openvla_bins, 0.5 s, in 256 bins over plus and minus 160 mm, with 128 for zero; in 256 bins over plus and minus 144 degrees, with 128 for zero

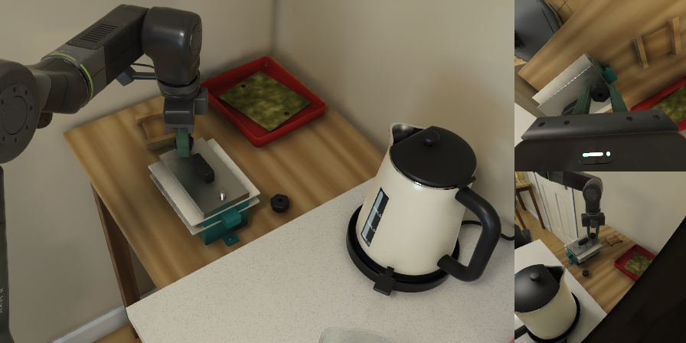R -130 -53 1033, -3 68 73, -3 -73 68, 33. Camera 838, 3 -68 -73

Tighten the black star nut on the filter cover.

128 128 128 126 166 169 58
